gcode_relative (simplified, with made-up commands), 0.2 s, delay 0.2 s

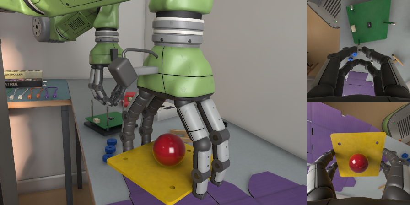R 588 -255 114, 0 0 -100, -85 52 0, 110, tips 19 -63 148, 18 63 147, -18 63 147, -18 -63 147. L 374 35 104, 8 -7 -99, 69 73 0, 7, tips 18 13 147, 18 -10 147, -18 -4 146, -18 7 146. Base. Camera 632 -545 270, -22 94 -26, 97 24 4

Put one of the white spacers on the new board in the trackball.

T1 G91 G1 X0.0 Y0.0 Z0.0 A0.0 B0.0 C0.0 S95.8
T2 G91 G1 X-0.8 Y0.3 Z-3.5 A0.0 B0.0 C0.0 S0.0
